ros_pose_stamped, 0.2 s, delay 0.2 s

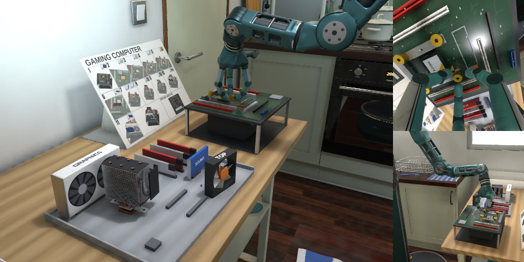R 465 -304 141, 0 1 -100, -5 100 1, 31, tips 0 -23 153, 21 12 153, -20 12 152. Base. Camera 583 758 488, -1 -91 -41, -100 1 0
pose: {position: {x: 0.4646, y: -0.3041, z: 0.1415}, orientation: {x: 0.026, y: -1.000, z: -0.005, w: 0.002}}
gripper: {position: 0.0309}
thumb: {thumb_x: 0.0000, thumb_y: -0.0234, thumb_z: 0.1527}
index: {index_x: 0.0209, index_y: 0.0121, index_z: 0.1529}
middle: {middle_x: -0.0205, middle_y: 0.0118, middle_z: 0.1522}
base: {forward: 0.0000, left: 0.0000, turn_left: 0.000}

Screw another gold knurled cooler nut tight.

pose: {position: {x: 0.4634, y: -0.3058, z: 0.1416}, orientation: {x: 0.169, y: -0.986, z: 0.001, w: 0.000}}
thumb: {thumb_x: 0.0000, thumb_y: -0.0235, thumb_z: 0.1527}
index: {index_x: 0.0207, index_y: 0.0122, index_z: 0.1530}
middle: {middle_x: -0.0199, middle_y: 0.0114, middle_z: 0.1522}
base: {forward: 0.0001, left: 0.0000, turn_left: 0.000}
